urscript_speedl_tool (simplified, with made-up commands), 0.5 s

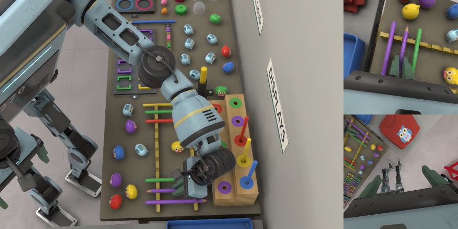R -301 809 341, 0 100 0, -56 0 -83, 110. L 22 1185 467, -50 87 -2, -4 0 100, 10. Camera 1206, 0 85 53, 100 0 0

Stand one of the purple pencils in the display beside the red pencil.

right: speedl(in_tool([0.000, 0.000, 0.000, 0.00, 0.00, 0.00]), a=5)
right: rq_move(0)
left: speedl(in_tool([0.036, 0.011, -0.093, 0.00, -0.38, 0.00]), a=5)
left: rq_move(238)
